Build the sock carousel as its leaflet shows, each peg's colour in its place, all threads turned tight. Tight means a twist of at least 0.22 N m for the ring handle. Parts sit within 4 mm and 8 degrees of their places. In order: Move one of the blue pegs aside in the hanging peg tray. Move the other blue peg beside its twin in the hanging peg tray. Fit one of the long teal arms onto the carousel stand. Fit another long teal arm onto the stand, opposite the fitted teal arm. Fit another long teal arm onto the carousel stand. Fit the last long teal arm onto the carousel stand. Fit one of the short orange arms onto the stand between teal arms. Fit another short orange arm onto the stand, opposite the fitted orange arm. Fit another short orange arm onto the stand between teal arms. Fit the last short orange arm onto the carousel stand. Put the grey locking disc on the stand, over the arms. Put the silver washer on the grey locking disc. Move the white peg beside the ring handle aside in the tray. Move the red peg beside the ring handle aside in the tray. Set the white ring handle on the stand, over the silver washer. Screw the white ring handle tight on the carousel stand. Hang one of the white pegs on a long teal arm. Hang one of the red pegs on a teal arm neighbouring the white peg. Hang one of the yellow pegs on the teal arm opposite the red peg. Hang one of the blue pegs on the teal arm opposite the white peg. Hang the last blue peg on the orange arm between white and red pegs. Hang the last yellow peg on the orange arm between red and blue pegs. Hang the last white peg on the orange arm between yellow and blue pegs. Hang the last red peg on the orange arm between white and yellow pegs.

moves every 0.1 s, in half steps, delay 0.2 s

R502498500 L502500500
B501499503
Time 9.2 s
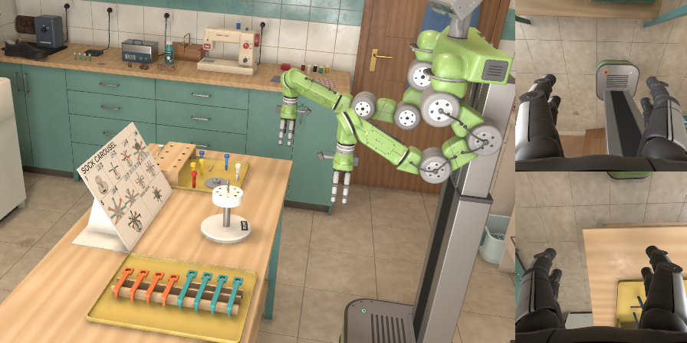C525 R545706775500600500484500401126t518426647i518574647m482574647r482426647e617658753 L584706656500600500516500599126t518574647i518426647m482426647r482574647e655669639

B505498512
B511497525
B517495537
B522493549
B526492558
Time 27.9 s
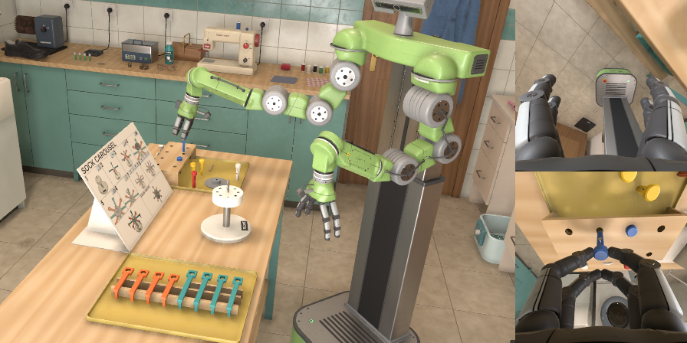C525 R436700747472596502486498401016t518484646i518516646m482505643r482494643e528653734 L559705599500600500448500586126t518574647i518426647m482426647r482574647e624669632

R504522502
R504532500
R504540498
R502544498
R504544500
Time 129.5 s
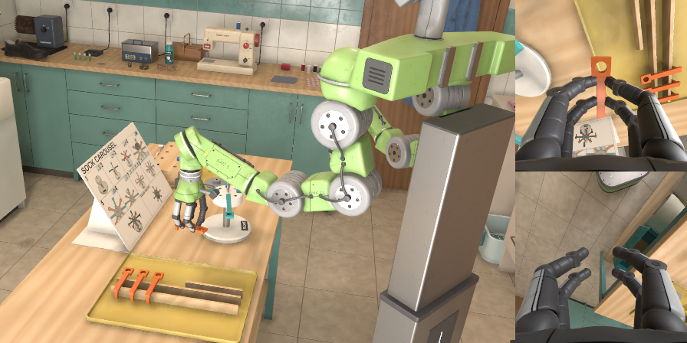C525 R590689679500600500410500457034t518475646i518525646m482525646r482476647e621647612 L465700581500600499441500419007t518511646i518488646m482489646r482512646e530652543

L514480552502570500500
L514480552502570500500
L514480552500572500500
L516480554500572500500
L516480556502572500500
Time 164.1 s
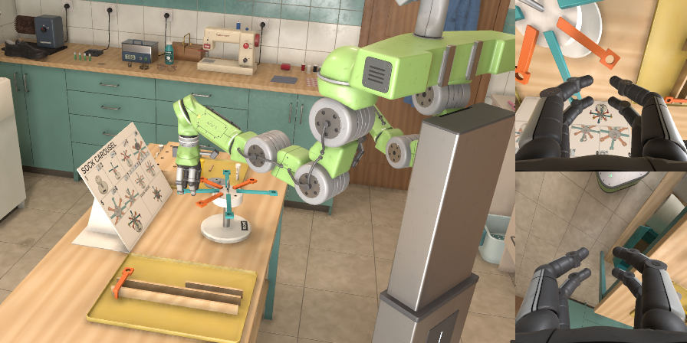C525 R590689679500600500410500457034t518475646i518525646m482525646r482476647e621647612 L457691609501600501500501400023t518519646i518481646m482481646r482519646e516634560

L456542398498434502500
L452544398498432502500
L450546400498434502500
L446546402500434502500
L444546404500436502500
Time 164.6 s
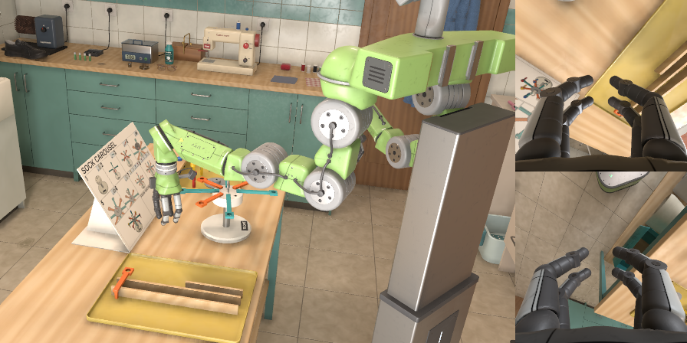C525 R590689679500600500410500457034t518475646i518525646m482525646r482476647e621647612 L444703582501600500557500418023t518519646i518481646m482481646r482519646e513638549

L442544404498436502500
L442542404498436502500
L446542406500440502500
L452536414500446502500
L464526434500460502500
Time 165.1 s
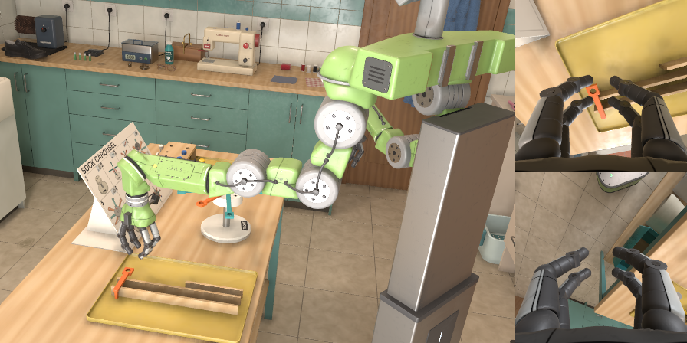C525 R590689679500600500410500457034t518475646i518525646m482525646r482476647e621647612 L429715557501600501593499463023t518519646i518481646m482481646r482519646e503639540

L478516456498474504500
L492506480498488504500
hold
Le502524502
Re498498502 Le502522500
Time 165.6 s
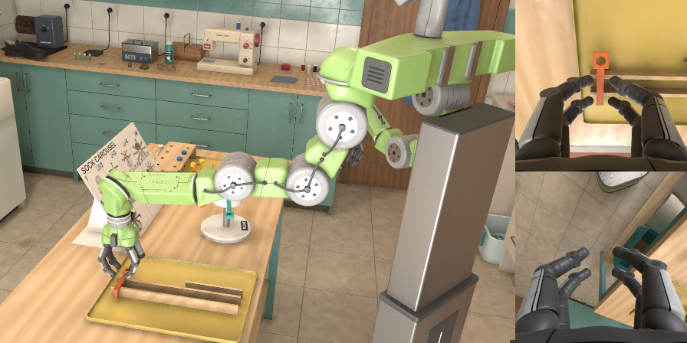C525 R590689679500600500410500457034t518475646i518525646m482525646r482476647e621647612 L423719546500600500599500485023t518519646i518481646m482481646r482519646e498639536

L502498500500500500500
hold
L502500500
L502514502
L500526506
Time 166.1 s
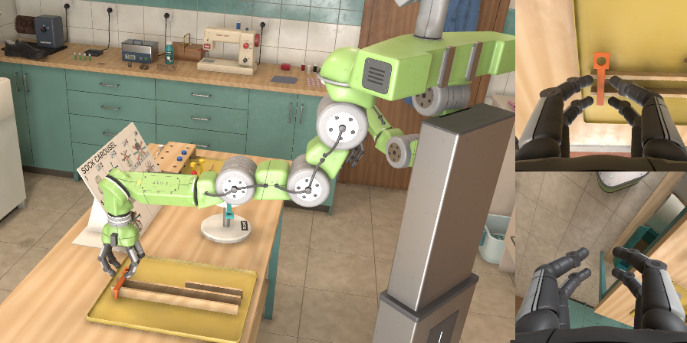C525 R590689679500600500410500457034t518475646i518525646m482525646r482476647e621647612 L423720546500600500599500485023t518519646i518481646m482481646r482519646e498642536

L500532506
L500530502
L502520500
hold
hold
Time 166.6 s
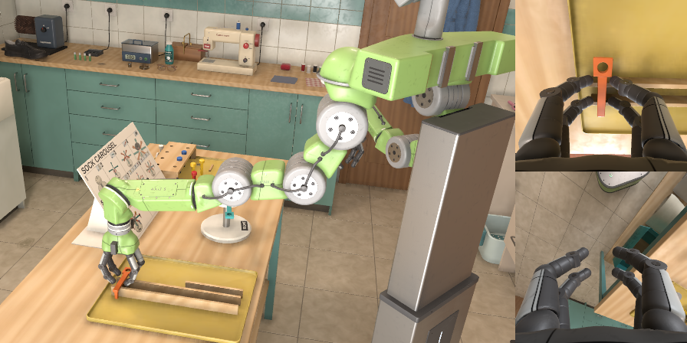C525 R590689679500600500410500457034t518475646i518525646m482525646r482476647e621647612 L422727547500600500599500485023t518519646i518481646m482481646r482519646e496644537

hold
hold
hold
L504496500
hold
hold
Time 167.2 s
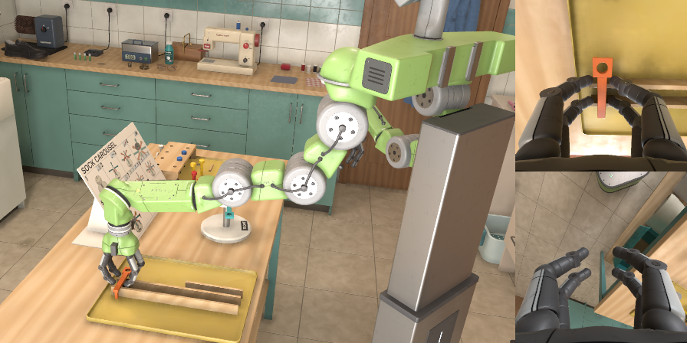C525 R590689679500600500410500457034t518475646i518525646m482525646r482476647e621647612 L422727547500600500599500485023t518519646i518480646m482481646r482519646e496644537

hold
Lt500496500i500505500m500504500r500495500
hold
Lt500496500m500504500
Lt500496500i500505500m500504500r500495500
Lt500496500i500505500m500504500r500495500
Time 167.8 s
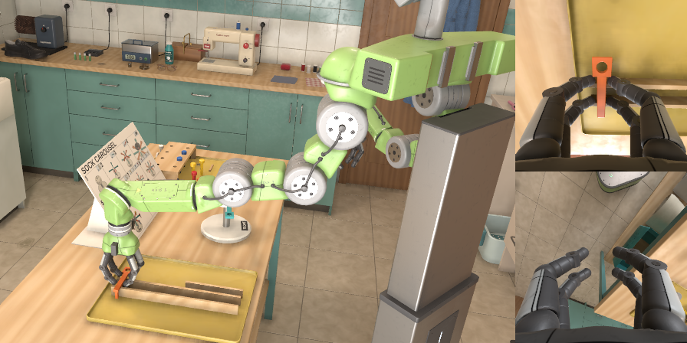C525 R590689679500600500410500457034t518475646i518525646m482525646r482476647e621647612 L422727547500600500599500485015t518516646i518485646m482484646r482515646e496644537

Lt500496500i500505500m500504500r500495500
Lt500495498i500508497m500508497r500492497
Lt500483491i500526486m500525487r500475486
Lt500472483i500540473m500539474r500461473
Lt500470481i500543469m500542470r500458469
L502486500r500459471
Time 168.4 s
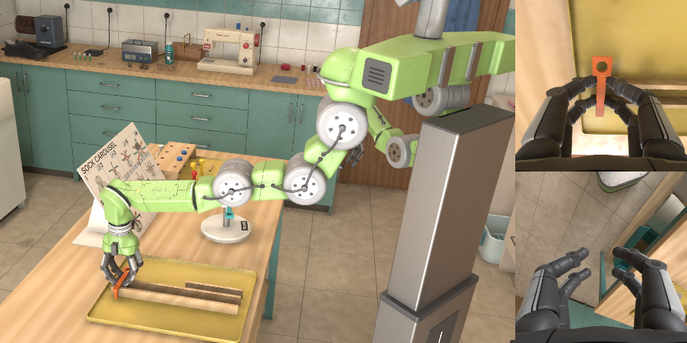C525 R590689679500600500410500457034t518475646i518525646m482525646r482476647e621647612 L422727547500600500599500485008t518512646i518488646m482487646r482511646e496644537

L504462500m500541471
L504446500
L504442500t500472483
L504454500
L502476500
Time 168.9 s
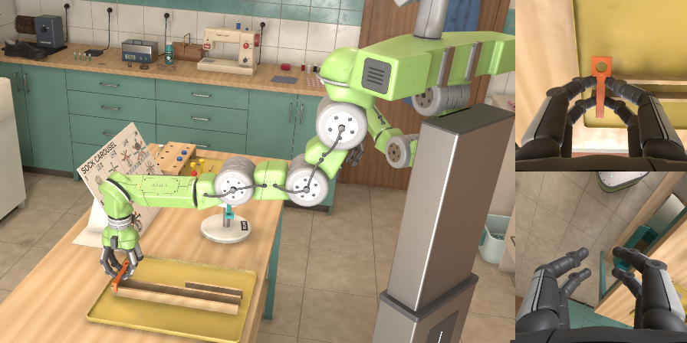C525 R590689679500600500410500457034t518475646i518525646m482525646r482476647e621647612 L422719547500600500599500485007t518511645i518488646m482487645r482511645e498641537

hold
hold
hold
L514494512500506500500
L530488526500516500500
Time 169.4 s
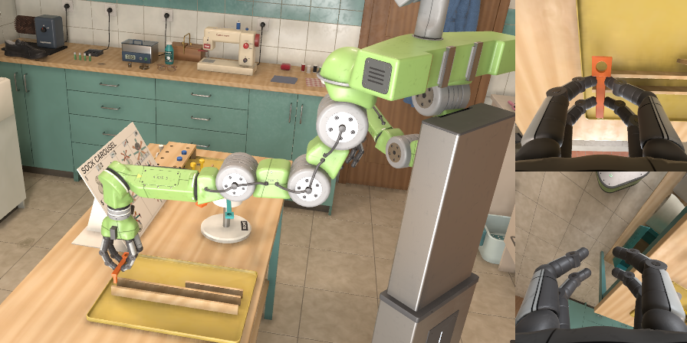C525 R590689679500600500410500457034t518475646i518525646m482525646r482476647e621647612 L422715548500600500599500485007t518511645i518488646m482487645r482511645e498640537

L550478548500528500500
L566472564500538500500
L580468574500546500500
L586468576500552498500e564510518
L590466574500554498500e562508516
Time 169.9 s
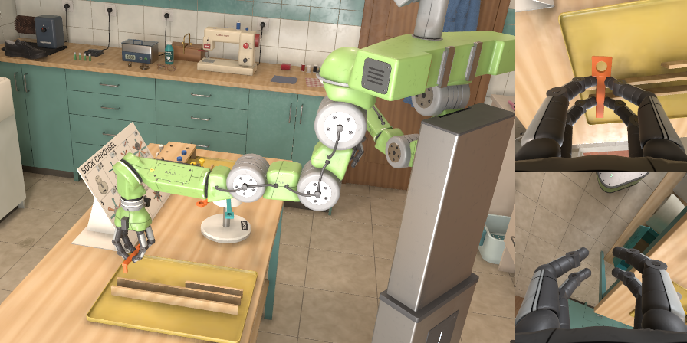C525 R590689679500600500410500457034t518475646i518525646m482525646r482476647e621647612 L433710559499600500593501462007t518511645i518488646m482487645r482511645e511642541

L592464572500556496500e560504512
L592462570500560496500
L592462568502562496500
Re500498502 L592460568502564498500e546510508
L592460568500566498500
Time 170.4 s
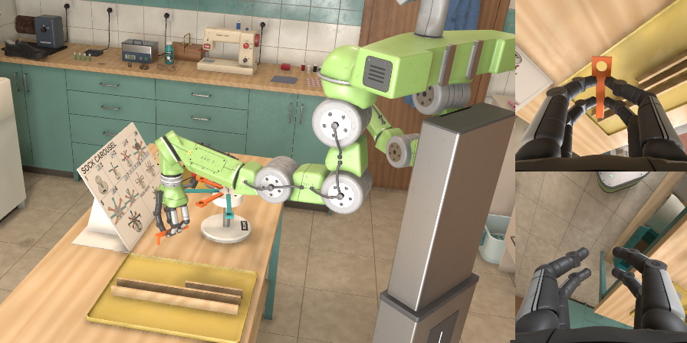C525 R590689679500600500410500457034t518475646i518525646m482525646r482476647e621647612 L457701578500600500562500422007t518511645i518488646m482487645r482511645e527643543

L590458570500568498500
L586458574500570496500
L584466574500572496500
L584474576500572496500
L584482578500574498500
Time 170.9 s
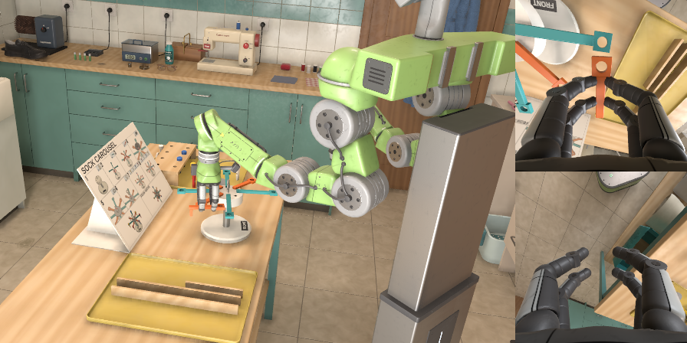C525 R590689679500600500410500457034t518475646i518525646m482525646r482476647e621646612 L480690596500600500506500400007t518511645i518488646m482487645r482511645e537642546

L582490578502574498500
L574500568502564498500i500543468r500460472
L562506556502552498500
L542510536502534498500
L522512516500518498500
